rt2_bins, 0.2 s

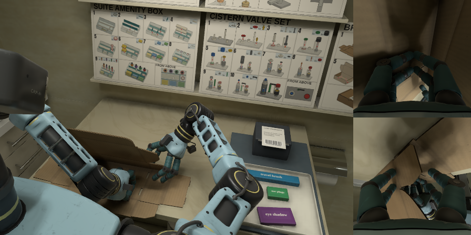R 513 -73 44, -39 53 -75, -74 -67 -9, 62, tips 18 -39 131, 19 39 131, -19 39 131, -19 -44 131. L 454 -1 15, 71 0 -71, 71 0 71, 0, tips 19 9 130, 19 -4 128, -19 -3 128, -19 9 131. Base. Camera -146 -289 690, 82 18 -55, 24 -97 2

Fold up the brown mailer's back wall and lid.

0 133 131 133 145 154 103 145 128 132 127 128 123 127 128 123 127 128 133 128 128 128 128 128 128 128 255 128 128 128 128 128 128 128 128 128 128 128 128 128 128 128
